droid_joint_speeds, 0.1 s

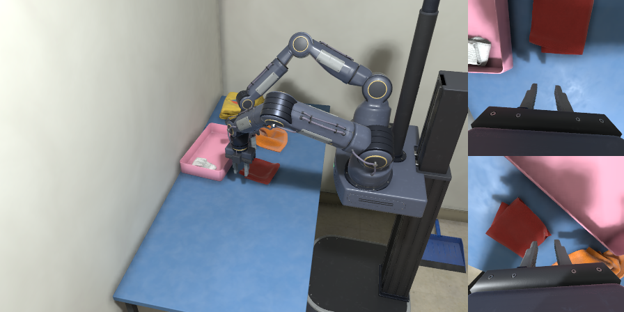R joints 0 66 9 74 -33 55 -10, 544 -120 83, -13 2 -99, 61 -78 -9, 34. L joints 4 63 21 83 -49 50 -55, 536 92 104, 0 -5 -100, -99 14 0, 35. Torso joints 592. Base. Camera 178 1335 1159, 24 -76 -60, -96 -27 -3

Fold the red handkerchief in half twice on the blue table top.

[-0.05, -0.11, -0.01, 0.26, -0.24, -0.29, -0.23, 0.70, -0.10, 0.12, 0.01, -0.12, -0.01, 0.01, -0.03, 0.68, 0.000, 0.000, 0.000, 0.00]
